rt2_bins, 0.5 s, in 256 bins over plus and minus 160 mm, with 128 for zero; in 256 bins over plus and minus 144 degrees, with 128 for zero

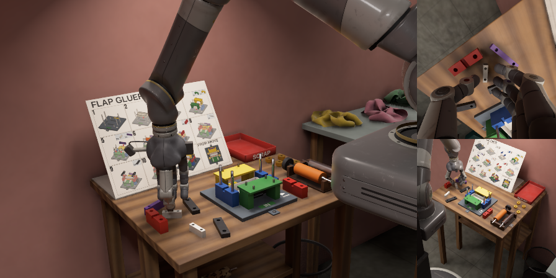R 612 179 57, 5 -5 -100, 74 -67 7, 28, tips 0 -27 176, 30 24 178, 0 25 178, -30 25 178. Base. Camera -238 735 547, 74 -60 -32, -64 -77 -4

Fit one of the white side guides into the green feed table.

0 128 128 109 128 128 128 215 128 126 130 128 129 129 128 128 129 128 128 129 128 128 128
